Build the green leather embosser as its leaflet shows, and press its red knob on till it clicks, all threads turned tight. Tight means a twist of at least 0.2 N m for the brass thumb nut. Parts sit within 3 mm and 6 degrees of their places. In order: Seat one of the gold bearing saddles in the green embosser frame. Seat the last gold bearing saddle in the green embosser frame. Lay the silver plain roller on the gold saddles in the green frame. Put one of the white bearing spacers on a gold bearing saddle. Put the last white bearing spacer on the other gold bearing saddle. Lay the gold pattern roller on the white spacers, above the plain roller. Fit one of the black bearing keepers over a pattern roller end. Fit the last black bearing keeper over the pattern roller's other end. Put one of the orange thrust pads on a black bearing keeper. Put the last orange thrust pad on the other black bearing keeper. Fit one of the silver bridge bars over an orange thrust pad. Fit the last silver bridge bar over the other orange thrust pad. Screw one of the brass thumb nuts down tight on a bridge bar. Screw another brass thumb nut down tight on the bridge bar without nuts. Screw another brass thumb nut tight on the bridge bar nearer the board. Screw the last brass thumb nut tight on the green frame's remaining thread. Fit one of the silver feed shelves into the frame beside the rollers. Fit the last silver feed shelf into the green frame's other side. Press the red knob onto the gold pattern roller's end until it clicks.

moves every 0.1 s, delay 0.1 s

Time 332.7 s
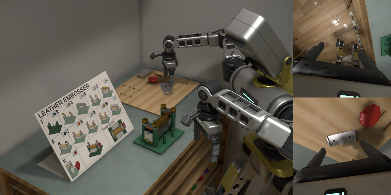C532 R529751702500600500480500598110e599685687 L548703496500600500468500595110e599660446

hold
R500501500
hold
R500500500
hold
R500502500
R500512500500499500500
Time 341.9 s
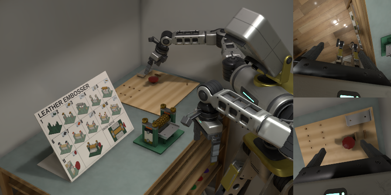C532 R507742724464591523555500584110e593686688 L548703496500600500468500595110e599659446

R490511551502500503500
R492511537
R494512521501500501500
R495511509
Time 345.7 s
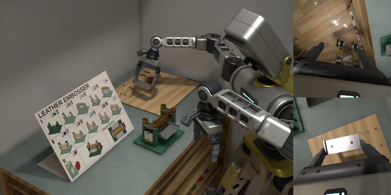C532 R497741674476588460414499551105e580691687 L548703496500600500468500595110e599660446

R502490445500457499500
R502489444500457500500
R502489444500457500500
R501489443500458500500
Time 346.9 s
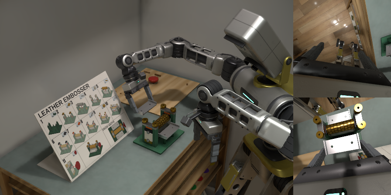C532 R498735607539588474443501418105e537687663 L548703495500600500468500595110e599660446

R506522497
R507519495
R507516495
R506512496
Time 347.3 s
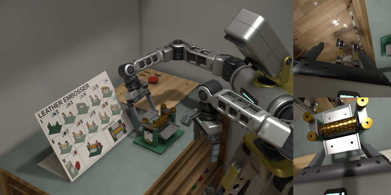C532 R501744605538588473442500418105e538689663 L548703496500600500468500595110e599660446

R504508497
hold
R501501500
hold
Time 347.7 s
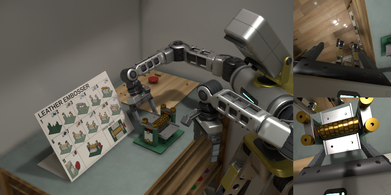C532 R503747604538588473442500418105e538690664 L548703496500600500468500595110e599660446

hold
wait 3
R499503500
R499506500
R500507500
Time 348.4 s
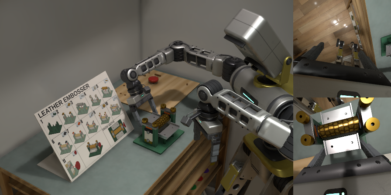C532 R503748604538588473442500418105e538691664 L548703496500600500468500595110e599660446

R500506500
R500505499
R500505499
R500503500
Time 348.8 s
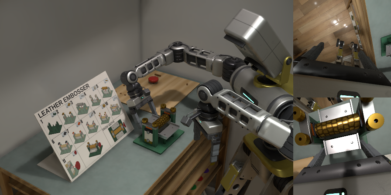C532 R503750604538588473442500418105e537691663 L548703496500600500468500595110e599660446

hold
hold
R500500500500500500510
hold
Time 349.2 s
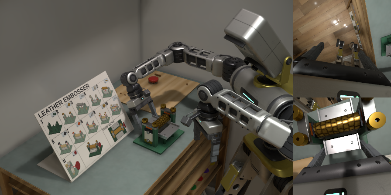C532 R503751604538588473442500418110e537692663 L548703496500600500468500595110e599660446

hold
hold
R500496501
R499490501
R497483502
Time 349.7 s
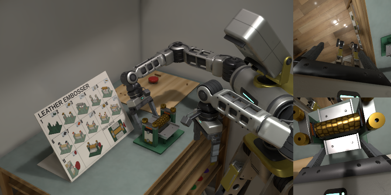C532 R503749604538588473442500418110e538691664 L548703496500600500468500595110e599660446

R495478504e500491500 Le500500500
R497478510500500501500e504490504
R502481518502500502500
R505488531505500506466
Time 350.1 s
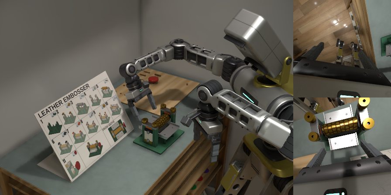C532 R502740609537589474442500418110e540688666 L548703496500600500468500595110e599660446

R507498544508500511500
R507506555510501515500
R505509562513501517500
R503508566515501519500
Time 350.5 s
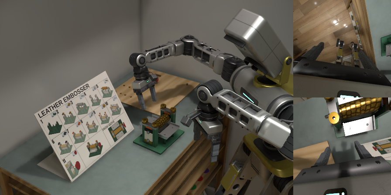C532 R504741632516598488441500419076e556688678 L548703496500600500468500595110e599660446

R502506567516502521500
R502505567516502521500
R502504567517502522500e554508513
R502503567518502522500e554510508
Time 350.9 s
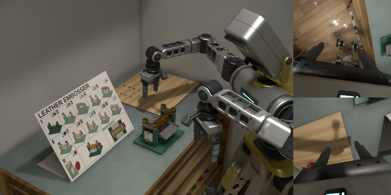C532 R505744661484598512439499421076e579691686 L548703496500600500468500595110e599660446

R502501567518501522500e552507504
R502501566518501522500e550504500
R504501567517502521500e548504497
R504500566515502519500e541505495
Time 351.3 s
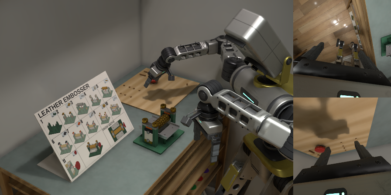C532 R506744691454581536437499422076e601694687 L548703496500600500468500595110e599660446

R504501566514501517500e531507494
R504503561513501514500e523510494
R504505553510501511500e515511495
R503508538506501507500
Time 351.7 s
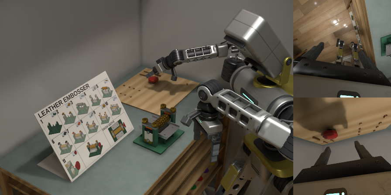C532 R507745717439562550436500423076e612698685 L548703496500600500468500595110e599660446

R502511522
R501511510
R500509504500500501500
R499505501
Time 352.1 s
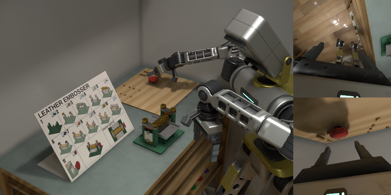C532 R508749723438559552436500423076e612699684 L548703496500600500468500595110e599660446

hold
hold
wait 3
R501511500
R501521500e497511499
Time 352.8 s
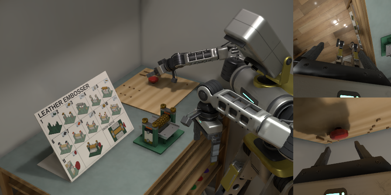C532 R508750723438559552436500423076e611700684 L548703496500600500468500595110e599660446

R501521500e496512499
R501516500e498509499
R501511500500500499500e499506499
R500507500e497503500
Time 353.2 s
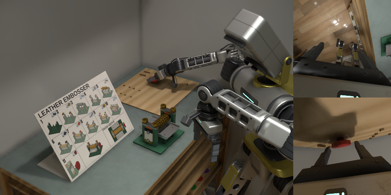C532 R509759723438559552436500423076e610704684 L548703496500600500468500595110e599660446

hold
R500501499500500500460
R500500500500500500460
R500500500500500500460
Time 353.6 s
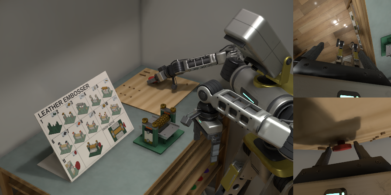C532 R508760723438559552436500423055e610704684 L548703496500600500468500595110e599660446

R500500500500500500490
R500498500500500500490
R500491500500500500490
R501482497499501499500
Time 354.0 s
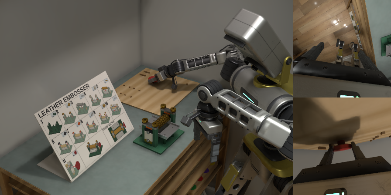C532 R508758723438559552436500423054e610703684 L548703496500600500468500595110e599660446

R506480482496508495500e500489502
R512483466492515490500e493491503
R516488454487521485500e482494505
R519493448483526482500e469494507
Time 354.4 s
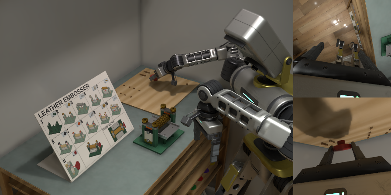C532 R513751710458573554422502438054e607699685 L548703496500600500468500595110e599660446

R520496447480528483500e463496506
R519496448479528484500e463498504
R518495450477528486500e468499502
R516495451475529488500e474501500
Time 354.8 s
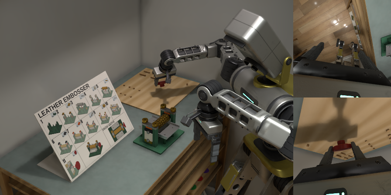C532 R522749688497593537404508473054e593698687 L548703496500600500468500595110e599660446

R515495451474529490500e483499500
R513495450474529493500e492497500
R512494449473529495500
R511492449473529498500
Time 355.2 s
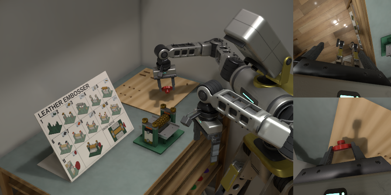C532 R528747666516599496402516510054e589698687 L548703496500600500468500595110e599659446

R510491447473529501500
R509490445473529504500e531519496
R508490442474528506500e537524493
R508491441476526507500e539525489
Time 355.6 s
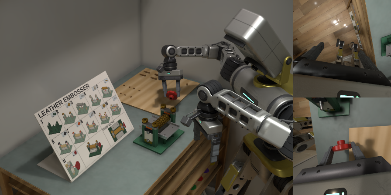C532 R532743643500589455412522543054e601705686 L548703496500600500468500595110e599660446

R508497447482519506500e533521489
R506503456488513505500e523514491
R501510471493507503500e510508495
R497513484
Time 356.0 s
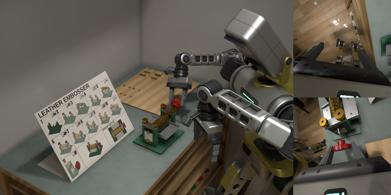C532 R535744624483579440421526556054e611711682 L548703496500600500468500595110e599660446

R495510492
R496506495
hold
hold
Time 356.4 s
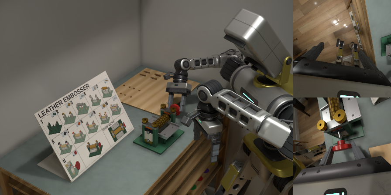C532 R533747621483578440421526556054e609711683 L548703496500600500468500595110e599660446

hold
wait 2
R498500497
R495499495
R494499493
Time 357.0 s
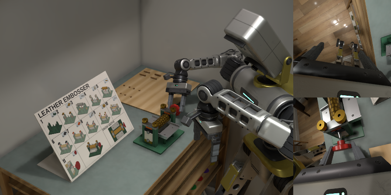C532 R533747621483578440421526556054e607710683 L548703496500600500468500595110e599660446

R495500493
R495500493
R494500493
R494500493
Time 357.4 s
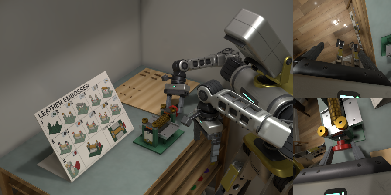C532 R530747618483578440421526556054e603709684 L548703496500600500468500595110e599660446

R494500493
R493500491
R492500490
Re492502500
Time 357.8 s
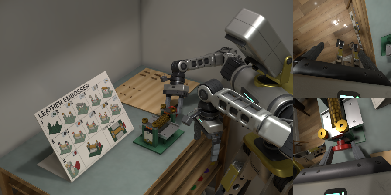C532 R530747617484579441421526556055e600708685 L549703496500600500468500595110e599660446

R492499490
hold
hold
R495499494
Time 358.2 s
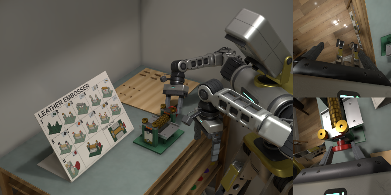C532 R530747617485580441421526556054e600709685 L549703496500600500468500595110e599660446

R497499498
R500499501
R501499503
R502499503
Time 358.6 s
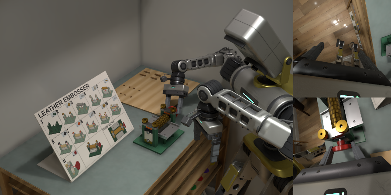C532 R530747617484579440421526556054e602709684 L548703495500600500467500595110e599660446

L500500501
R501499503
hold
R500500501
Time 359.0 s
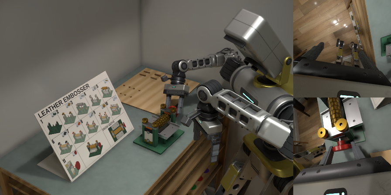C532 R530747618483578440421526556054e603710684 L548703496500600500468500595110e599660446

L501500500
R500499500
R499499499
hold
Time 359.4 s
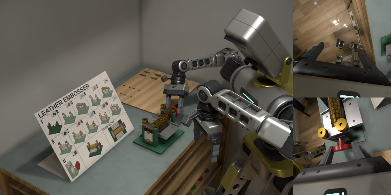C532 R530747618483578440421526556054e603709684 L548703496500600500468500595110e599660446

R498500498
hold
hold
hold
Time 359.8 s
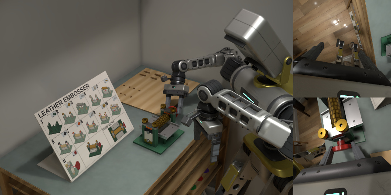C532 R530747617483578440421526556054e602709684 L548703496500600500468500595110e599660446

R499500500500500500521
hold
hold
hold
R501496502
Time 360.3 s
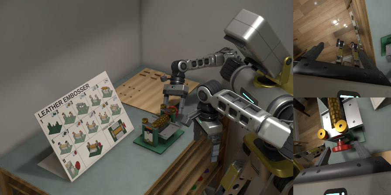C532 R530747617483578440421526556075e602709684 L548703496500600500468500595110e599660446

R501490505
R501481509e504503499
R501470514e504504499
R501462515e499501500
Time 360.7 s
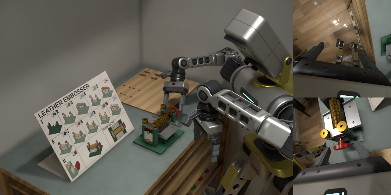C532 R530741620483578440421526556075e604710684 L548703496500600500468500595110e599660446

R501459512e492500501
R501464508
R500474504
R500485502
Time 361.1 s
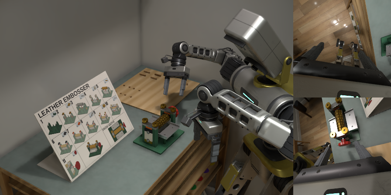C532 R531724625483578440421526556075e600709685 L548704496500600500468500595110e599660446

R500494501
hold
hold
hold
